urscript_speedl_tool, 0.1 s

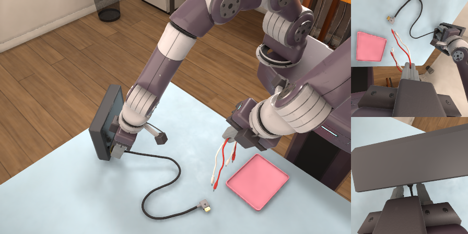R -165 700 514, -39 92 6, 17 1 99, 36. L 120 525 421, -33 84 43, -75 -51 42, 3. Base. Camera 762, 0 74 67, 100 1 0

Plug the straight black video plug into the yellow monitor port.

speedl(in_tool([-0.053, -0.003, -0.139, -0.01, -0.31, 0.00]), a=5) # right
rq_move(158) # right
speedl(in_tool([-0.085, 0.045, 0.066, 0.57, 0.45, 0.67]), a=5) # left
rq_move(255) # left
set_base([0.000, 0.000, 0.00])
